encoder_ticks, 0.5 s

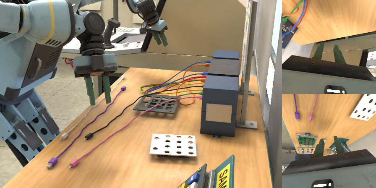R joints 139 70 -121 126 -117 89 -68, 453 -415 180, 29 -41 -87, 82 58 0, 33. L joints 138 70 -121 127 -118 90 -67, 449 415 176, 29 42 -86, -82 57 0, 33. Torso joints 423. Base. Camera 805 -1311 528, -24 91 -33, 97 26 0
3634,2843,666,3484,721,3061,1274,33,3622,2846,670,3495,708,3070,1289,33,423,0,0,2048

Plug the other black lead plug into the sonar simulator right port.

3632,2836,667,3480,723,3061,1276,33,3620,2846,669,3489,707,3065,1285,33,423,-42,-41,2048
